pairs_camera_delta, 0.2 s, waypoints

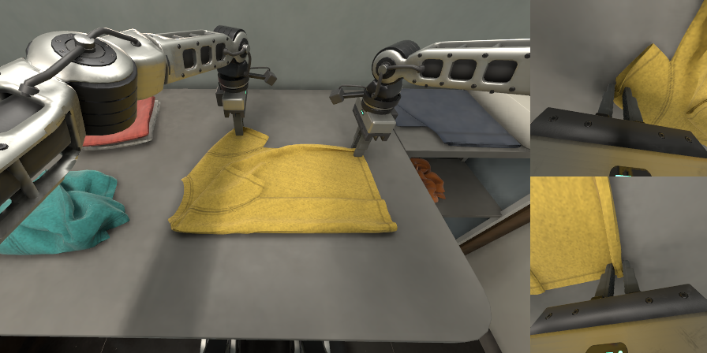R 232 -70 552, 0 64 77, 2 -77 64, 16. L -70 -133 604, 0 64 77, -1 77 -64, 16. Base. Head 0 50. Camera 1174, 0 -64 -77

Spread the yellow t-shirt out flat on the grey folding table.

R: position x=+0 y=+5 z=+1 grip=-4 | L: position x=+0 y=+3 z=+3 rotation rx=+0.0 ry=-0.1 rz=+0.0 grip=-4 | base forward=+0 left=+0 turn_left=+0.0
